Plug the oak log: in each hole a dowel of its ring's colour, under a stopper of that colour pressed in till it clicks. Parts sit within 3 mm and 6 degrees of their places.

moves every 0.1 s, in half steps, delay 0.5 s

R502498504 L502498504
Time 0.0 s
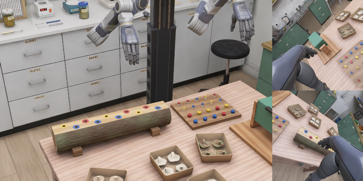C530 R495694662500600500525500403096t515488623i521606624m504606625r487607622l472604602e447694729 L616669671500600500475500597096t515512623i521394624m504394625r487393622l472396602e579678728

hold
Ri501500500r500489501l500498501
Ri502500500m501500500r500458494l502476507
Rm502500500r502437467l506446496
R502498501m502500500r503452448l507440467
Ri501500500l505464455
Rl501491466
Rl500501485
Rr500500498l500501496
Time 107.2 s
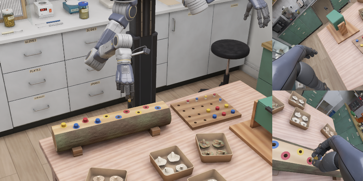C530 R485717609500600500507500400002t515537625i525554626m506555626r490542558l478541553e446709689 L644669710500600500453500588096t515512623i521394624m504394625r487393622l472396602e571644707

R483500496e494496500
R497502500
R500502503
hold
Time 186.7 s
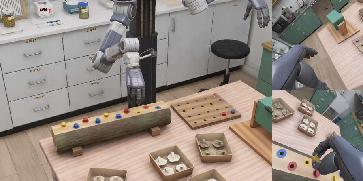C530 R501719607500600500522500403012t515533624i524559626m506560625r489542558l478541552e456711684 L644669710500600500453500588096t515512623i521394624m504394625r487393622l472396602e571644707

R497534503500500500500
R500528503e498508511
R500522503
R500518503
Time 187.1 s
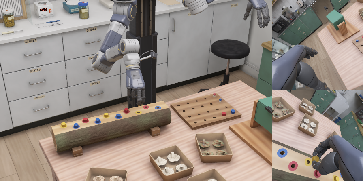C530 R501723607500600500522500403012t515533624i524559626m506560625r489542558l478541552e456713686 L644669710500600500453500588096t515512623i521394624m504394625r487393622l472396602e571644707

R500514503
R500508503
hold
hold
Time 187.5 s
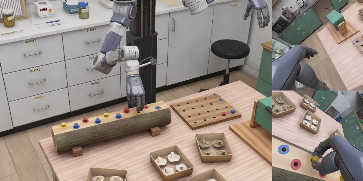C530 R501729607500600500522500403012t515533624i524559626m506560625r489542558l478541552e456716689 L644669710500600500453500588096t515512623i521394624m504394625r487393622l472396602e571644707

R500498503t501505499i500497499
R502496501t500502500i500499500m500499500
R502494501t500499500i500501500m500501500
R502490504t500498500i500502500m500502500
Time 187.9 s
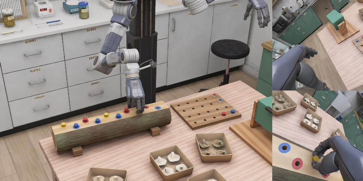C530 R501732607500600500522500403012t515533624i524559626m506560625r489542558l478541552e457717690 L644669710500600500453500588096t515512623i521394624m504394625r487393622l472396602e571644707

R502484504t500497500i500504500m500504500
R501482498t500497500i500504500m500504500
R502482491i500505500m500503500r500500502l500500502
R505484485r501498503l501498503
R504492483m500501500r501497504l501498503
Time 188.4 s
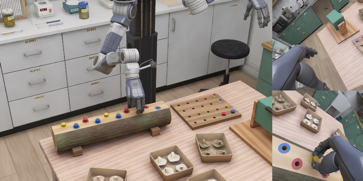C530 R501731607500600500522500403014t515531624i524560626m506561625r489542558l478541552e457716690 L644669710500600500453500588096t515512623i521394624m504394625r487393622l472396602e571644707

R504500483r500498504l501499503
R503510490r500500502l500499503
R501514498r500500502l500500502
R500518503r500500502l500500502
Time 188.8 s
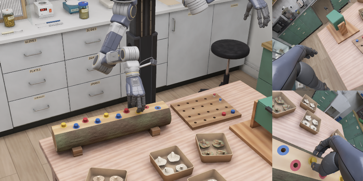C530 R502728605500600500523500403022t515528624i524565626m506565625r490542559l478541553e457714687 L644669710500600500453500588096t515512623i521394624m504394625r487393622l472396602e571644707

R500524503
R499532502r500501501
R499538502r500501501l500500501
R499540502
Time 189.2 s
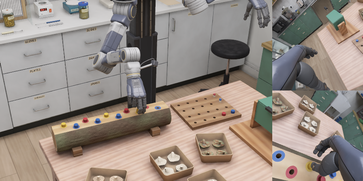C530 R502728602500600500522500403023t515528624i524566626m506566625r490539563l479539557e457713685 L644669710500600500453500588096t515512623i521394624m504394625r487393622l472396602e571644707

Rt501499502
Rt501498502
hold
R498536499
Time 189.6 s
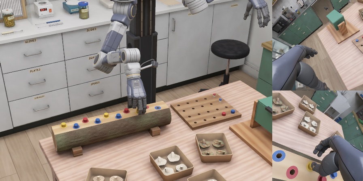C530 R502729602500600499523499403022t515529623i524566626m506566625r490540565l479539559e458714686 L645669711500600500453500588096t515512623i521394624m504394625r487393622l472396602e571644707

R497518500t502497502
R502496504t501501501i500496500m500496500
R520478517t501502499i499497499m500498499e498494496
R542462536497496500500t501508498i499494499m500495499r500500497l501501498
